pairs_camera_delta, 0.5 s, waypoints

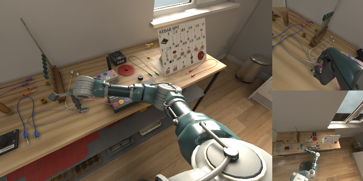R -304 75 634, -20 75 63, -58 -61 54, 0, tips 16 35 106, 19 56 108, 6 45 63, -10 43 56, -22 42 51. Base. Camera 594, 0 -65 -76

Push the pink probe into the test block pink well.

position x=+54 y=-181 z=-53 rotation rx=+12.7 ry=+3.5 rz=-17.6 thumb thumb_x=+3 thumb_y=+15 thumb_z=-8 index index_x=+3 index_y=-15 index_z=-8 middle middle_x=+0 middle_y=+0 middle_z=+0 ring ring_x=+0 ring_y=+0 ring_z=+0 little little_x=+1 little_y=+0 little_z=+0 | base forward=+0 left=+0 turn_left=+0.0
